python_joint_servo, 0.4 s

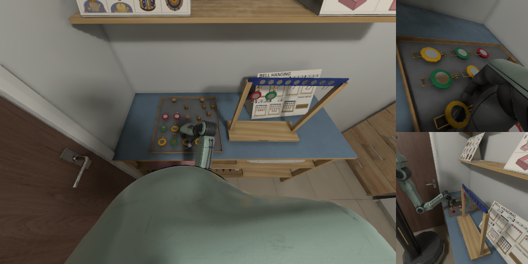R joints 29 3 121 32 -101 -35, 496 -86 827, -5 11 -99, 93 37 0, 37, tips 20 18 149, 20 94 150, 8 53 89, -14 49 80. Torso joints 583. Base. Camera 96 -23 1550, 51 -18 -84, -33 -94 0
arm.servo_j([0.501, 0.054, 2.111, 0.563, -1.761, -0.615])
arm.gripper.move(0.037)
arm.move_thumb(0.020, 0.018, 0.149)
arm.move_index(0.020, 0.094, 0.150)
arm.move_middle(0.008, 0.053, 0.089)
arm.move_ring(-0.014, 0.049, 0.080)
torso.move(0.583)
base.move(0.000, 0.000, 0.000)

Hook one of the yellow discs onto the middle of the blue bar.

arm.servo_j([0.501, 0.049, 2.104, 0.561, -1.748, -0.623])
arm.gripper.move(0.026)
arm.move_thumb(0.020, 0.025, 0.149)
arm.move_index(0.020, 0.085, 0.150)
